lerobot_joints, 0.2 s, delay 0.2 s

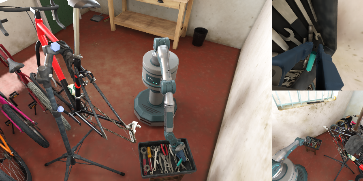R joints -33 101 43 91 29 -35, 617 518 432, 17 69 -70, 17 68 71, 15. Torso joints 77. Camera 1265 446 1845, -58 -33 -74, -49 87 -1
{"j1.pos": -32.5, "j2.pos": 100.6, "j3.pos": 43.4, "j4.pos": 91.0, "j5.pos": 29.1, "j6.pos": -34.7, "grip.pos": 17, "t1.pos": 77.0}

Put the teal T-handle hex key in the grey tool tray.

{"j1.pos": -32.6, "j2.pos": 99.9, "j3.pos": 44.8, "j4.pos": 92.1, "j5.pos": 29.0, "j6.pos": -36.0, "grip.pos": 28, "t1.pos": 76.9}
